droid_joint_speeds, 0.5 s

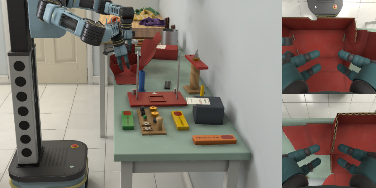R joints 71 43 -90 118 57 -82 -12, 438 -117 44, 26 0 -96, 1 100 0, 37, tips 19 -26 111, 19 26 111, -19 27 111, -19 -27 112. L joints 76 23 -83 97 78 -93 -19, 449 39 93, 0 0 -100, 2 100 0, 37, tips 18 26 111, 19 -27 111, -19 -26 111, -19 27 112. Torso joints 655. Base. Camera 327 -2090 644, 9 93 -35, 100 -9 2

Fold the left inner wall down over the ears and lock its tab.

[-0.01, -0.06, 0.03, -0.18, 0.18, 0.02, -0.13, 0.75, 0.000, 0.005, -0.004, 0.000, -0.005, -0.004, 0.000, -0.008, -0.006, 0.000, 0.008, -0.006, -0.57, 1.53, 0.45, 1.14, -0.13, 1.17, -0.55, 0.86, -0.001, -0.017, -0.008, 0.000, 0.023, -0.011, 0.000, 0.023, -0.011, 0.000, -0.023, -0.011, -0.001, 0.000, 0.000, 0.000]
